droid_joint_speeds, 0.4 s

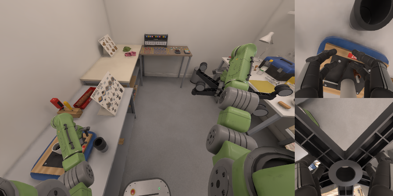R joints 35 64 32 17 120 148 115, 583 -551 1090, 0 0 -100, 86 -51 0, 118, tips 17 -64 145, 18 70 144, -18 46 146, -18 -40 146. L joints 32 -14 69 48 45 -127 22, 444 421 824, 0 1 -100, -99 -15 -1, 37, tips 18 27 146, 18 -26 147, -18 -25 147, -18 25 146. Torso joints 693. Base. Camera 117 -11 1541, 70 -7 -71, -10 -100 0

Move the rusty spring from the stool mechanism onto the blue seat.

[0.00, 0.01, -0.01, 0.00, 0.00, 0.00, 0.00, 0.18, 0.000, 0.000, 0.000, 0.000, 0.000, 0.000, 0.000, 0.000, 0.000, 0.000, 0.000, 0.000, 0.32, -0.12, 0.38, -0.14, 0.14, -0.21, 0.72, 0.69, 0.000, -0.002, 0.001, 0.000, 0.001, -0.003, 0.000, 0.000, 0.000, 0.000, 0.000, 0.000, 0.000, 0.000, 0.000, 0.000]
